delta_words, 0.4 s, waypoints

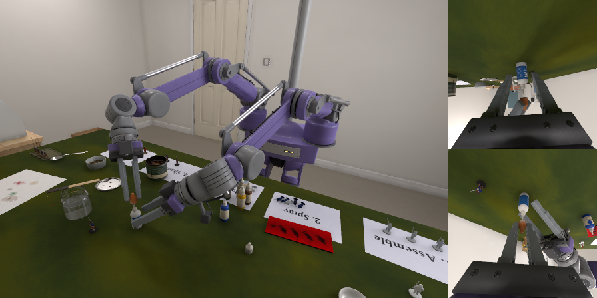R -216 336 441, 27 76 -58, 91 0 43, 16. L -196 393 435, -82 57 8, -9 1 -100, 45. Camera 434, 2 41 91, 100 -5 0

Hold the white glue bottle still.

R right 0 close 16 L left 17 down 18 away 2 tipaway 0
